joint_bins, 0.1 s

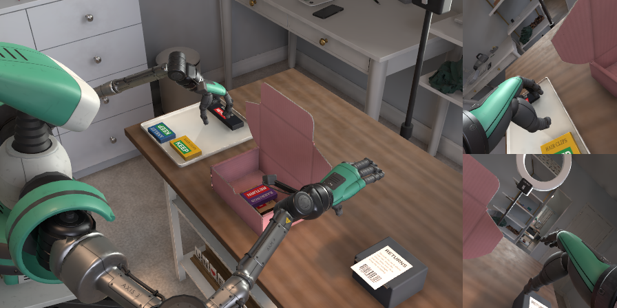R joints 83 73 -70 104 37 -25 50, 670 -291 217, 64 13 -76, 74 16 65, 96, tips 15 -12 123, 21 106 124, 4 106 125, -13 107 122, -28 104 102. L joints 62 50 -39 102 46 -83 38, 604 265 115, 0 -1 -100, -100 -8 1, 54, tips 15 -13 124, 24 -81 126, 6 -82 125, -10 -40 66, -21 -39 59. Torso joints 192. Base. Camera 13 -1014 1042, 35 71 -60, 88 -47 -3

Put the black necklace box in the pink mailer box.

128 128 128 128 128 128 128 255 128 128 128 128 128 128 128 128 128 128 128 128 128 128 128 130 127 129 112 131 136 115 146 128 128 128 128 128 128 128 128 128 128 128 128 128 128 128 128 128 128 128
